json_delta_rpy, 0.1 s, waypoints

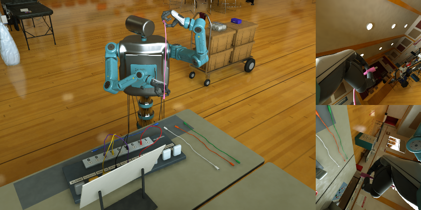R 492 165 352, 85 31 -43, -34 94 0, 2, tips 18 34 106, 19 56 108, 7 45 63. L 373 139 797, -15 -88 -44, 8 43 -90, 2, tips 19 -34 107, 19 -56 108, 7 -45 63. Base. Camera 2019 162 1244, -85 -2 -53, -3 100 0

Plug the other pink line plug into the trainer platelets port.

{"right": {"position": {"x": -0.1, "y": -1.5, "z": 0.3}, "rotation": {"roll": 0.1, "pitch": 0.0, "yaw": 0.0}, "grip": 0.00, "thumb": {"thumb_x": 0.1, "thumb_y": 4.4, "thumb_z": -2.5}, "index": {"index_x": 1.1, "index_y": -5.9, "index_z": -2.5}, "middle": {"middle_x": 0.0, "middle_y": 0.0, "middle_z": -0.1}}, "left": {"position": {"x": -0.5, "y": -2.2, "z": 0.6}, "rotation": {"roll": 0.1, "pitch": 0.0, "yaw": 0.0}, "grip": 0.00, "thumb": {"thumb_x": 0.7, "thumb_y": -7.0, "thumb_z": -3.1}, "index": {"index_x": 0.9, "index_y": 6.4, "index_z": -3.2}, "middle": {"middle_x": 0.0, "middle_y": 0.0, "middle_z": 0.1}}, "base": {"forward": 9.9, "left": -54.8, "turn_left": 3.7}}
